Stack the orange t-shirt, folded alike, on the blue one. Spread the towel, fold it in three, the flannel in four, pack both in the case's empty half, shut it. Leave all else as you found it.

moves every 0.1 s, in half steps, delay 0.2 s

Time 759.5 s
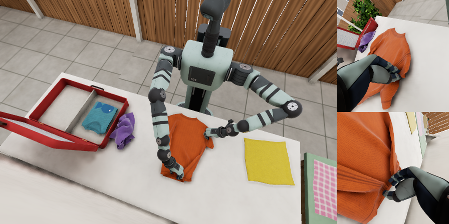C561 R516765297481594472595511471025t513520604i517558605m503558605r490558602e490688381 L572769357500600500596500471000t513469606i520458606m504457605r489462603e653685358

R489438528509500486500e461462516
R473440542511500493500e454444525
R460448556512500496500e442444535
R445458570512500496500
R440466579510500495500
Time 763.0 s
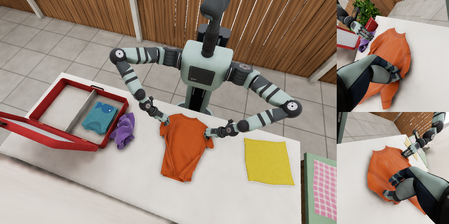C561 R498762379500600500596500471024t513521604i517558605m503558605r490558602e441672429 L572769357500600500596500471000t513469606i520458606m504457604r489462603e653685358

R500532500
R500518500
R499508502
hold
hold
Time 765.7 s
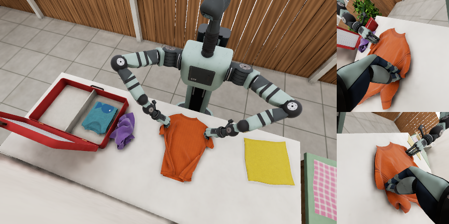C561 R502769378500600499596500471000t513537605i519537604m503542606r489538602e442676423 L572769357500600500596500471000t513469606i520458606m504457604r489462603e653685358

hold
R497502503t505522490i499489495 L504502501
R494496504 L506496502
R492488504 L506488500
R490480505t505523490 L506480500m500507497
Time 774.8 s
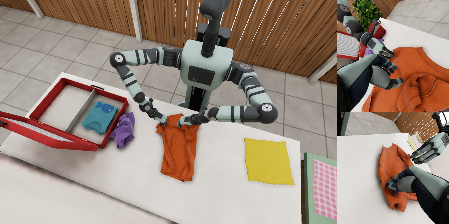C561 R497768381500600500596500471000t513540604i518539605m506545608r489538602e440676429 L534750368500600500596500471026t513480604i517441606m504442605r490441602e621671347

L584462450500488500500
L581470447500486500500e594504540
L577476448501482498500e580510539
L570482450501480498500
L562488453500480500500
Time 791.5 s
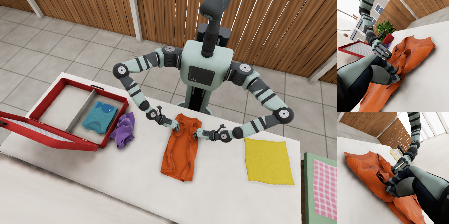C561 R519764368532594490590466473000t513533605i518543606m504542606r489540603e443686418 L552766357468594511589534469001t513472606i518458605m503457607r489461602e647693353

Rt500507499 Lt503471488i498516493m501510495
Lt503472488
Rt501513495i499493497m500496497
Rt503521491i498489495m501494496
Rt503526487i498486493m501492495
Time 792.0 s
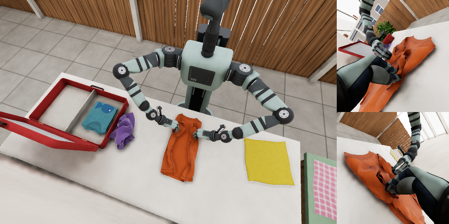C561 R519764368532594490590466473000t512534606i518540605m503539606r489538603e443686418 L552766357468594511589534469000t512471606i517458605m501458606r489462602e647693353

R502494501499500502500t504525488m501493496 L504492499
R506482500503500505500 L507482498
R509474499503500509500e502482501 L511474497
R509474499503500509500t504522490i498486493e505478497 L511472499
R507476498501500509500 L511470499
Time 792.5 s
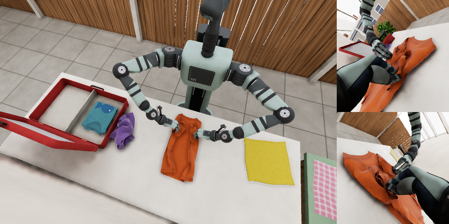C561 R520762368530595491591469473000t511538604i517540605m503538606r489538603e443683418 L553764356468594511589534469000t512471606i517459605m501459606r489462602e649691354

R509476499501500509500 L511470497
R507482498502500507500t501498501i499502501m500503500r500504500 L507480498
L504492501
hold
Rt501502499i499498499m500500499
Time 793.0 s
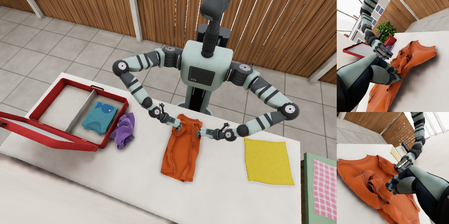C561 R521756367523597493593476472000t511538605i518542605m503540606r489540602e445678417 L555757355467594511589534469000t512471606i517459605m501459606r489462602e652688357

Rt501502499
Ri500498500
Rt501502499
hold
Rt501501499
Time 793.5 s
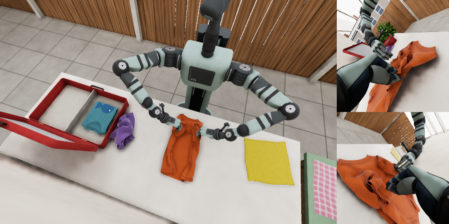C561 R521756367523597493593476472000t512537604i518543606m503541605r489542603e445678417 L555757355468594511589534469000t512471606i517459605m501459606r489462602e652688357

Ri500499500
hold
Rt501503499
Rt500504499i500498499
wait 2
R509502497
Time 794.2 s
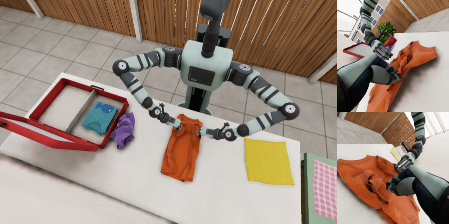C561 R521756367523597493593476472000t512537604i518543606m503541605r489542603e445678417 L555757355468594511589534469000t512471606i517459605m501459606r489462602e652688357

R520502490499500497500
R531502483499500496500
R537504479497500495500
R539508479498500493500
R532512479496500492500
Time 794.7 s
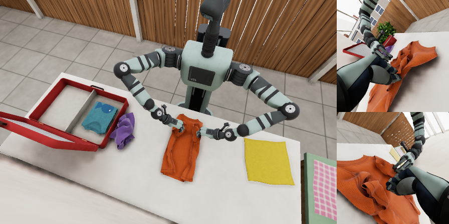C561 R527757363526596492592473472000t512537604i518543606m503542605r489542603e448679412 L555757355468594511589534469000t512471606i517459605m501459606r489462602e652688357

R526524479497500491500
R519538481497500491500
R512544489498500493500
R506544496
R502534501
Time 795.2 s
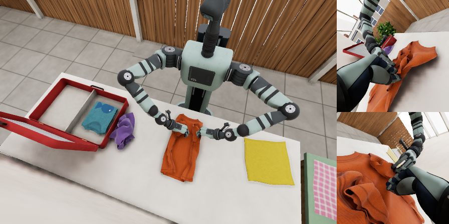C561 R533764358532594491590466473000t512537604i518543606m503542605r489542603e452687405 L555757355468594511589534469000t512471606i517459605m501459606r489462602e652688357

R501526503
R499516502t501504498i500494498m500495499r500496500
Rt502513495i499489496m501492498
Rt503520490i498485493m501491496
Rt503522490i497486493m501492496
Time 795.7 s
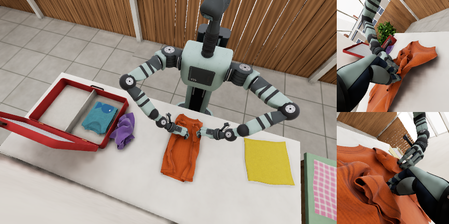C561 R534769358533594490590466473000t512538604i520541605m503540605r489540603e453691404 L555757355468594511589534469000t512471606i517459605m502459606r489462602e652688357

hold
Ri499488494
Ri499487494
Ri499487494
hold
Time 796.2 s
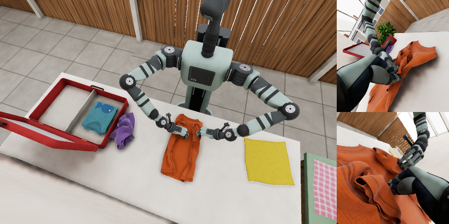C561 R534769358533594490590466473000t511540603i518539604m504540606r489538603e452691404 L555757355468594511589534469000t512471606i517459605m502459606r489462602e652688357

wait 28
R502506501
R502510501
R499510502
hold
L500502500
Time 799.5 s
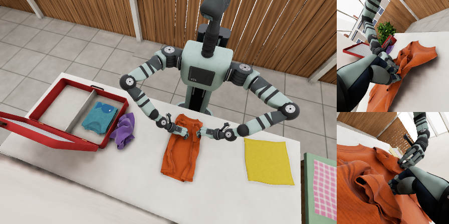C561 R534770358533594490590466473000t511540603i518538604m504539605r489538603e453691404 L555757355468594511589534469000t512471606i517459605m502459606r489462602e652688357

hold
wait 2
L502496501t502476491i499513495m502506497
L504490499t502480493i500510495m502505497
L506484500t501483495i499509497m502504498
L506482500t500485495i497507497
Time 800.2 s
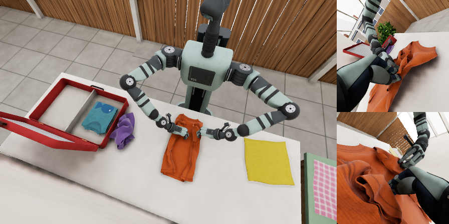C561 R534770358533594490590466473000t511540603i518538604m504540605r489538603e453691404 L556756355468594511589534469000t513471606i519459605m502459606r489462602e652688357

L507480498t500487496i498508497
L509480499t500489497i499508497
L508480501i499507497
L506482500t500490497m500503499
L504486499i499505498
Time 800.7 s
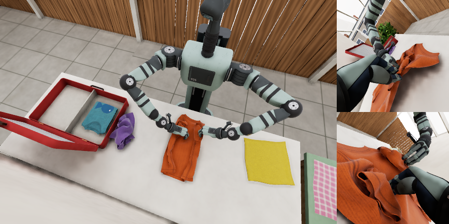C561 R534770358533594490590466473000t511540603i518538604m504540605r489538603e453691404 L558751355467594511589534469000t513471606i518459605m503460606r489462602e655686359

L504492499
hold
Lt500491498
L499500502
hold
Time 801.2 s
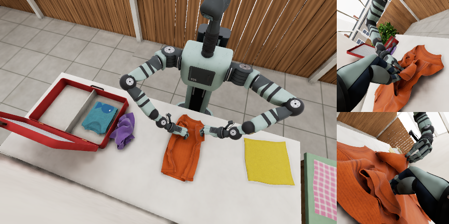C561 R534770358533594490590466473000t511540603i518538604m504540605r489538603e453691404 L559749354467594511589534469000t513470606i518460605m503461605r489462602e656685360

hold
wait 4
R499486504e493494508
R499464504
R499448504
R496452505
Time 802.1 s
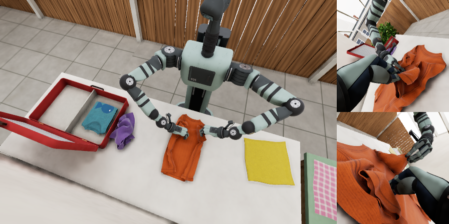C561 R534768358533594490590466473000t511540603i518538604m504540606r489538603e452689405 L559749354468594511589534469000t512470606i518460605m503461606r489462602e656685360

R499468504
Rt501497502i499502501m500500499r500502500
Rt501497501i499503501m500502499r500504500
hold
hold
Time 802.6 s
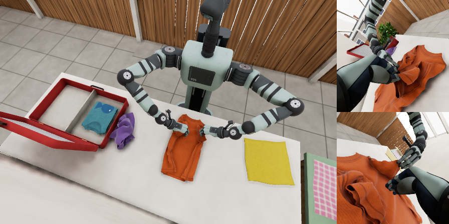C561 R533759358533594490590466473000t511540604i518540605m504540606r489539602e450685407 L559749354468594511589534469000t512469606i518460605m503461606r489462602e656685360

Rt502503498i500496498m500498499
Rt501500500i500498500m499499500
R499500502t501499500i501499500m499500500
R494490506t501492501i501506501m499507501r500506501
R486480510499500497500t500478502i502518503m499519502r499519501
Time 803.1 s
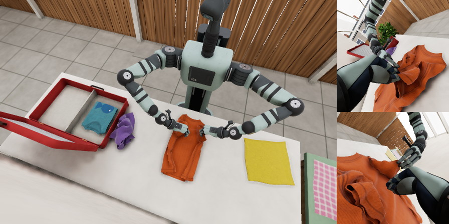C561 R533759358533594490590466473000t511540603i518542605m503542605r489542603e450685407 L559749354468594511589534469000t512469606i518460605m503461606r489462602e656685360

R479472518t500468501i502527501m499529502r500528500
R471470524497500495500t500472500i501526500m501523500r500521499
R466478526497500495500t501483499i499518498m501514498r501511499
R464490526499500496500i498508497r501506499
R465498524499500496500t501498500
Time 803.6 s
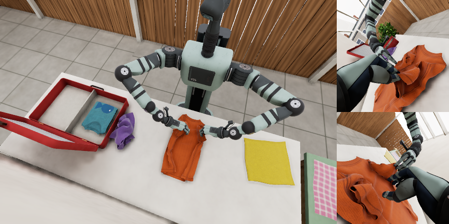C561 R528753362535593489589463473045t511510605i520568607m502569607r489568603e445681415 L559749354467594511589534469000t512469606i518460605m503461606r489462602e656685360

R467502523499500496500i499500499
R472502520499500496500m501500500
R478502516499500497500i499499500
R487502508t500501500
hold
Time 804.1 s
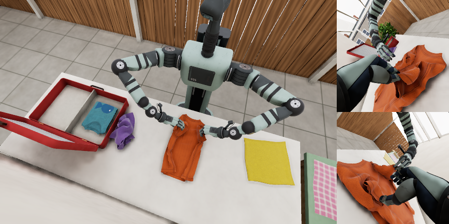C561 R520752367539591488587460473053t512506604i518572605m503572606r490572602e441682424 L558749354468594511589534469000t512469606i518460605m503461606r489462602e656685360

hold
hold
R505504510
R511508518
R516514522
R518518523
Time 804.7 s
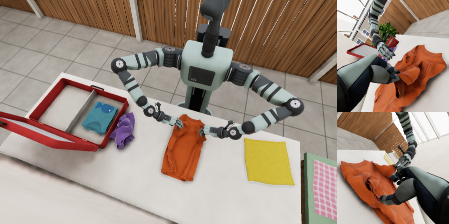C561 R519753369539591488587460473052t512507604i518571605m503572606r490572602e440682425 L558749354468594511589534469000t512469606i518460605m503461606r489462602e656685360

R518522523
R519524519
R516530514e501522492
R516534510
R516528503
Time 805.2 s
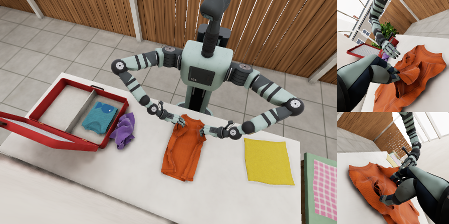C561 R524758374539591488588460473052t512507604i518571605m503572606r490572602e441686424 L558749354468594511589534469000t512469606i518460605m503461606r489462602e656685360

R521520501
R525510496
R525504494
R523500495
R516500497
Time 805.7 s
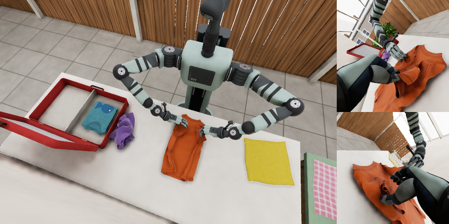C561 R529763374539591488588460473052t512507604i518571605m503572606r490572602e443689418 L558749354468594511589534469000t512469606i518460605m503461606r489462602e656685360

R508500501
hold
hold
hold
R497500501t500504500i500496500m500496500r500497500
Rt500505500i500495500m500495500r500495500
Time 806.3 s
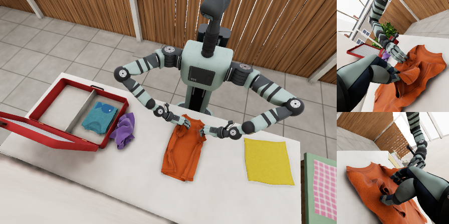C561 R532762373539591488588460473052t512507604i518571605m503572606r490572602e444689417 L558749354468594511589534469000t512469606i518460605m503461606r489462602e656685360

R499500504t500505500i500495500m500495500r500495500
R503502505t500505500i500495500m500495500r500495500
R505504504t500504500i500495500m500494500r500495500
R507504504t500504500i500495500m500494500r500495500
R506504502t500504500i500495500m500494500r500495500
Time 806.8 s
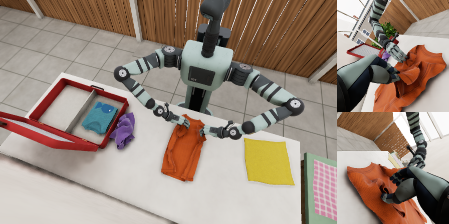C561 R532762373539591488588460473039t512513604i517564605m504565606r490565602e444689417 L558749354468594511589534469000t512469606i518460605m503461606r489462602e656685360

R506504502t500504500i500495500m500494500r500495500
Rt500504500i500495500m500494500r500495500
Rt500504500i500495500m500494500r500495500
R499502502t500504500i500495500m500494500r500495500
R497504501t500504500i500495500m500494500r500495500
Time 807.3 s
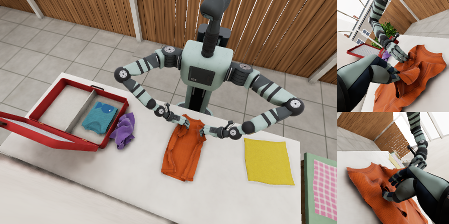C561 R533763373539591488588460473025t512518604i517557605m504556606r490558602e444690416 L558749354468594511589534469000t512469606i518460605m503461606r489462602e656685360

R497504503t500504500i500495500m500494500r500495500
R497502503t500505500i500495500m500494499r500495500
R497502503t500505500i500495500m500494499r500495500
R495504503t500505500i500495500m500494500r500495500
R493504502t500505500i500495500r500495500
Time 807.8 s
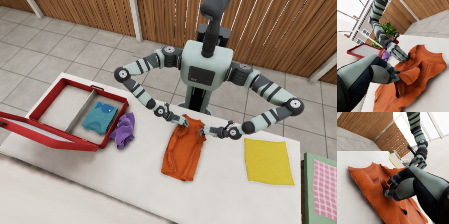C561 R532763374539591488588460473011t513524605i517550605m504547605r490550602e444690416 L558749354468594511589534469000t512469606i518460605m503461606r489462602e656685360

R494504504t500505500i500494500m500495500r500494500
R495504503t500505500i500494500m500494500r500494500
Rt500505500i500494499r500494500
R499502502t500506500i500494498r500494500
Rt500508500
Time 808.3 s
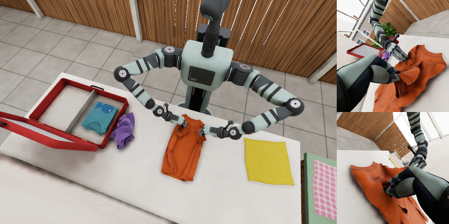C561 R531764374539591488588460473000t513529605i518542606m503540606r490542603e443690417 L558749354468594511589534469000t512469606i518460605m503461606r489462602e656685360

Rt501509497i500495498m500496498
Rt502518494i499490496m501494497
Rt503526489i498485493m501492495
Rt503527488i497485493m501492495
hold
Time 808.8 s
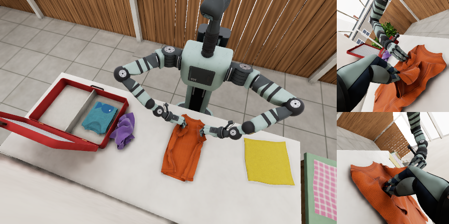C561 R531764374539591488588460473000t513531606i519540605m504539607r490538603e443690417 L558749354468594511589534469000t512469606i518460605m503461606r489462602e656685360

Ri498485493
R500494500
R503484497501500503500
R504476495502500507500
R506474496502500507500
R506472496502500507500
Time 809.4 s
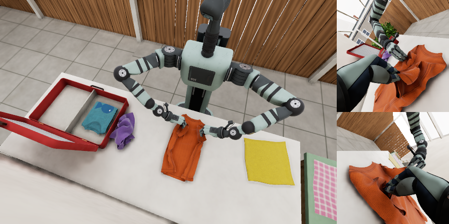C561 R531762373538592489588461473000t512531605i517540605m504539606r490538603e444687417 L558749354468594511589534469000t512469606i518460605m503461606r489462602e656685360

R503474497502500507500
R503480497
hold
hold
R499500502
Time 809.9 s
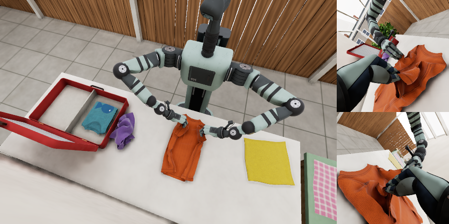C561 R532755372533594490590466472000t512531605i517540605m504539606r490538603e445682416 L559749354468594511589534469000t512469606i518460605m503461606r489462602e656685360

hold
R507496498 L502500501
R518488491501500503500 L504498501
R529482482501500504500 L504494499
R537484479503500505500 L507490498
R541490478502500507500e533490458 L507488498
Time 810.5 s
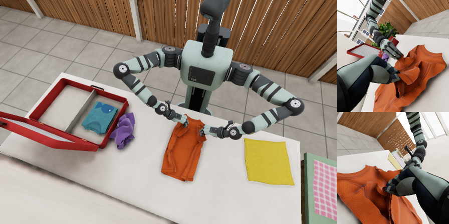C561 R534753370532594490590467472000t512531605i517540605m504539606r490538603e447680413 L559748354468594511589534469000t512469606i518460605m503461606r489462602e656684361

R539498477502500507500 L507490498
R539510479502500507500 L506490500
R537522479502500507500 L507490498
R536534480501500509500 L507490498
R531540483501500509500 L504494499
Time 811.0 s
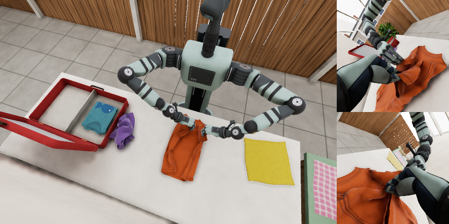C561 R544753364526596492592473472000t512531605i517540605m504539606r490538603e456678402 L561745353467594511589534469000t512469606i518460605m503461606r489462602e658683362

R525542489501500509500 L504496501
R518540491504500508500
R512536496502500507500
R509528499501500504500
R504518499501500504500 L499500502
